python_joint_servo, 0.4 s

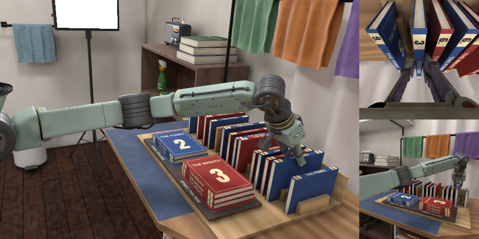R joints -7 91 71 58 -54 -83 -47, 977 -232 137, 57 0 -82, 0 100 0, 19. Torso joints 604. Base. Camera 339 -748 526, 42 83 -36, 90 -43 5
arm.servo_j([-0.120, 1.588, 1.236, 1.015, -0.944, -1.456, -0.828])
arm.gripper.move(0.019)
torso.move(0.604)
base.move(0.000, 0.000, 0.000)

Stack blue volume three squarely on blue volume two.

arm.servo_j([-0.121, 1.589, 1.235, 1.014, -0.945, -1.457, -0.826])
arm.gripper.move(0.007)
